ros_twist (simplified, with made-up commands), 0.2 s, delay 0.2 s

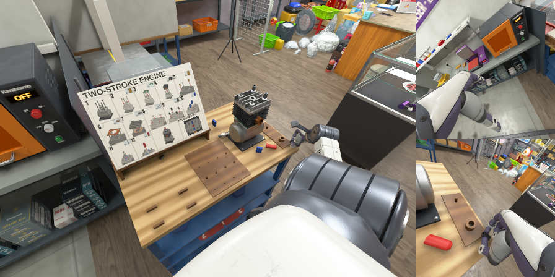R 255 -753 18, 24 10 -97, 40 -92 0, 2, tips 18 34 106, 19 57 108, 6 45 63, -10 42 56, -22 42 51. L 394 467 515, 0 0 -100, -100 0 0, 96, tips 15 12 123, 21 -106 124, 4 -106 125, -13 -107 122, -28 -104 102. Base. Head -44 47. Camera 107 -55 685, 49 -48 -73, -70 -72 0

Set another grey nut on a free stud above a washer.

right_twist: {linear: {x: 0.006, y: 0.000, z: 0.055}, angular: {x: -0.03, y: 0.03, z: 0.04}}
right_gripper: {position: 0.000}
right_thumb: {thumb_x: 0.000, thumb_y: 0.000, thumb_z: 0.000}
right_index: {index_x: 0.000, index_y: 0.000, index_z: 0.000}
right_middle: {middle_x: 0.000, middle_y: 0.000, middle_z: 0.000}
right_ring: {ring_x: 0.000, ring_y: 0.000, ring_z: 0.000}
right_little: {little_x: 0.000, little_y: 0.000, little_z: 0.000}
left_twist: {linear: {x: 0.000, y: 0.000, z: 0.000}, angular: {x: 0.00, y: 0.00, z: 0.00}}
left_gripper: {position: 0.096}
left_thumb: {thumb_x: 0.000, thumb_y: 0.000, thumb_z: 0.000}
left_index: {index_x: 0.000, index_y: 0.000, index_z: 0.000}
left_middle: {middle_x: 0.000, middle_y: 0.000, middle_z: 0.000}
left_ring: {ring_x: 0.000, ring_y: 0.000, ring_z: 0.000}
left_little: {little_x: 0.000, little_y: 0.000, little_z: 0.000}
cmd_vel: {linear: {x: 0.000, y: 0.000}, angular: {z: 0.00}}
head: {pan: 0.00, tilt: 0.00}
